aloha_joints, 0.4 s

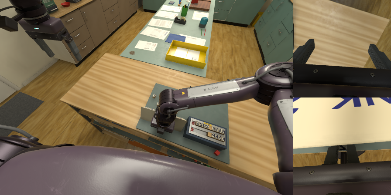R joints 89 14 -117 111 -65 -11 13, 329 -27 38, -1 0 -100, -15 -99 1, 15. L joints -9 140 13 100 -77 47 116, 433 399 397, 0 0 -100, 0 100 0, 110. Torso joints 822. Base. Camera 125 15 660, 55 10 -83, 19 -98 0
[-0.164, 2.439, 0.220, 1.753, -1.335, 0.829, 2.033, 1.00, 1.545, 0.251, -2.045, 1.939, -1.129, -0.187, 0.232, 0.14, 0.822, 0.000, 0.000, 0.000]

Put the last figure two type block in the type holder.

[-0.163, 2.439, 0.220, 1.754, -1.336, 0.828, 2.034, 1.00, 1.568, 0.279, -2.034, 1.974, -1.143, -0.176, 0.238, 0.07, 0.822, 0.000, 0.000, 0.000]
